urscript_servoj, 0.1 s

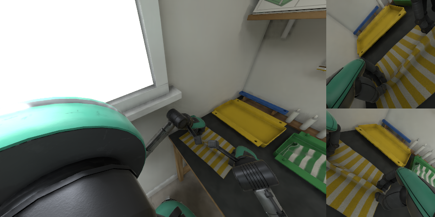R joints 30 11 -58 114 -5 -88 60, 419 74 21, 1 15 -99, 100 5 1, 0, tips 16 42 123, 23 56 125, 6 56 125, -10 44 56, -22 42 51. L joints -5 15 6 131 17 -77 -8, 430 255 19, 5 8 -100, -98 21 -3, 0, tips 16 -41 122, 24 -54 124, 6 -55 124, -10 -43 56, -22 -42 51. Torso joints 200. Base. Head 50 35. Camera 134 68 515, 41 63 -66, 75 -64 -14
servoj([0.5267, 0.1954, -1.0092, 1.9833, -0.0845, -1.5304, 1.0536]) # right
rq_move(255) # right
set_thumb([0.016, 0.042, 0.123]) # right
set_index([0.023, 0.056, 0.125]) # right
set_middle([0.006, 0.056, 0.125]) # right
set_ring([-0.010, 0.044, 0.056]) # right
set_little([-0.022, 0.042, 0.051]) # right
servoj([-0.0884, 0.2622, 0.1014, 2.2885, 0.3052, -1.3407, -0.1323]) # left
rq_move(255) # left
set_thumb([0.016, -0.041, 0.122]) # left
set_index([0.024, -0.054, 0.124]) # left
set_middle([0.006, -0.055, 0.124]) # left
set_ring([-0.010, -0.043, 0.056]) # left
set_little([-0.022, -0.042, 0.051]) # left
set_torso([0.200])
set_base([0.000, 0.000, 0.0000])
set_head([0.8739, 0.6126])

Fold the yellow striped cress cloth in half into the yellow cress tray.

servoj([0.5191, 0.2192, -0.9930, 2.0171, -0.0703, -1.5352, 1.0456]) # right
set_thumb([0.017, 0.053, 0.118]) # right
set_index([0.022, 0.050, 0.123]) # right
set_middle([0.006, 0.050, 0.122]) # right
set_little([-0.022, 0.042, 0.052]) # right
servoj([-0.0793, 0.2539, 0.0757, 2.2944, 0.2786, -1.3511, -0.1164]) # left
set_thumb([0.016, -0.048, 0.120]) # left
set_index([0.022, -0.050, 0.123]) # left
set_middle([0.006, -0.052, 0.122]) # left
set_ring([-0.010, -0.042, 0.056]) # left
set_little([-0.021, -0.041, 0.052]) # left
set_base([0.000, 0.000, 0.0001])
